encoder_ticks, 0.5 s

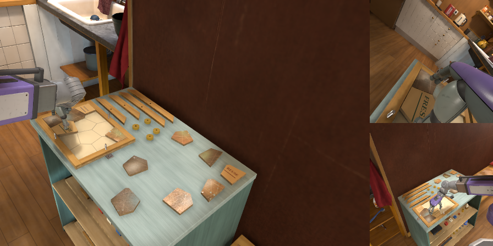R joints -34 71 48 46 -60 -86, 425 410 59, -2 10 -99, -18 98 10, 82, tips 15 -1 122, 24 95 122, 6 96 123, -9 31 78, -18 32 70. Torso joints 696. Base. Camera 339 -550 719, 46 67 -58, 86 -50 10
1657,2861,48,2570,1360,1072,82,15,-1,122,24,95,122,6,96,123,-9,31,78,-18,32,70,696,0,0,2048

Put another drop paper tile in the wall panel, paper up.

1658,2876,44,2565,1349,1084,82,15,-1,122,23,95,122,6,96,122,-9,31,77,-18,32,70,696,1,-1,2048
